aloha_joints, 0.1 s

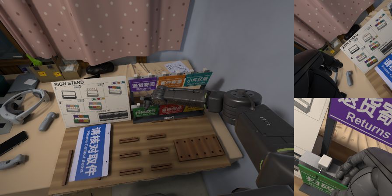R joints 64 28 -96 76 50 -41 76, 578 -66 195, -15 32 -93, 98 -5 -17, 15, tips 13 25 105, 20 55 104, 5 50 103, -8 33 55, -18 34 48. L joints 72 134 -45 141 114 -63 16, 263 386 582, 0 0 -100, -100 0 0, 81, tips 13 10 103, 18 -89 104, 3 -90 105, -11 -90 102, -24 -88 86. Torso joints 916. Base. Head -8 50. Camera 125 -9 822, 64 -9 -77, -14 -99 0
[1.260, 2.347, -0.786, 2.461, 1.981, -1.107, 0.275, 1.00, 0.013, 0.010, 0.103, 0.018, -0.089, 0.104, 0.003, -0.090, 0.105, -0.011, -0.090, 0.102, -0.024, -0.088, 0.086, 1.124, 0.483, -1.670, 1.321, 0.873, -0.717, 1.326, 0.18, 0.013, 0.025, 0.105, 0.020, 0.055, 0.104, 0.005, 0.050, 0.103, -0.008, 0.033, 0.055, -0.018, 0.034, 0.048, 0.916, 0.000, 0.000, 0.000, -0.141, 0.873]

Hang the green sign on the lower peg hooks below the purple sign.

[1.259, 2.345, -0.784, 2.460, 1.981, -1.108, 0.276, 1.00, 0.013, 0.010, 0.103, 0.018, -0.089, 0.104, 0.003, -0.090, 0.105, -0.011, -0.090, 0.102, -0.024, -0.088, 0.086, 1.161, 0.500, -1.686, 1.360, 0.890, -0.733, 1.341, 0.30, 0.013, 0.025, 0.105, 0.020, 0.059, 0.105, 0.006, 0.066, 0.108, -0.009, 0.034, 0.058, -0.017, 0.033, 0.050, 0.915, 0.000, 0.000, 0.000, -0.140, 0.873]
